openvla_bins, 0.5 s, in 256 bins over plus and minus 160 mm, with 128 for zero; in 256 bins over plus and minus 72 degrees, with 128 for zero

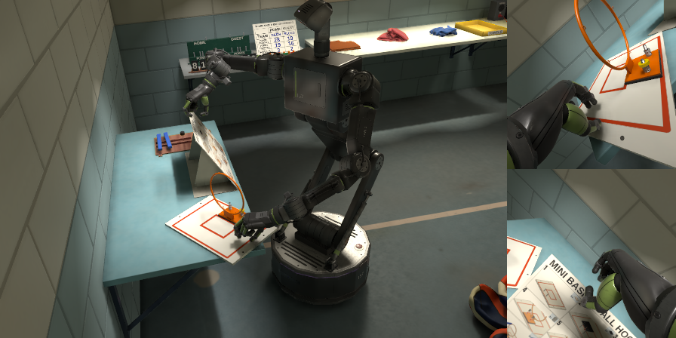R -237 -211 1768, -11 91 41, -86 12 -49, 17, tips 17 25 106, 17 69 108, 6 43 74, -10 40 66, -21 39 59. L -26 239 1536, -36 79 50, 93 35 10, 30, tips 14 -25 125, 24 -69 125, 6 -70 125, -10 -40 66, -22 -39 59. Base. Camera 1724, -6 -86 -51

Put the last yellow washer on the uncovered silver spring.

88 73 194 131 124 134 43 128 128 128 128 128 128 128 128 128 128 128 128 128 128 128 128 128 128 128 128 128 115 128 128 128 128 128 128 128 128 128 128 128 128 128 128 128 128 128 128
